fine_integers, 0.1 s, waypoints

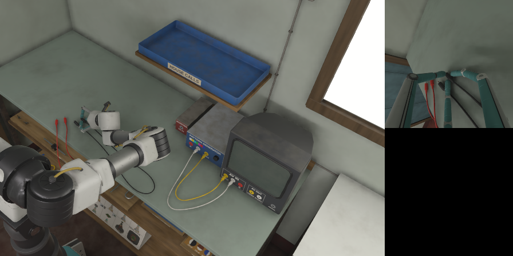R 529 308 12, 13 77 -63, -11 -62 -78, 17, tips 0 -16 199, 13 4 198, -14 4 198. Base. Camera -183 -690 1283, 58 34 -74, 57 -81 8
52857,30785,1231,-22410,1932,-922,1687,0,-1627,19932,1321,427,19841,-1371,427,19843,0,0,0

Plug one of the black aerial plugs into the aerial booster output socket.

52857,30777,856,-22442,1935,-916,1291,0,-1256,19932,1060,675,19939,-1164,740,19935,-1,18,0
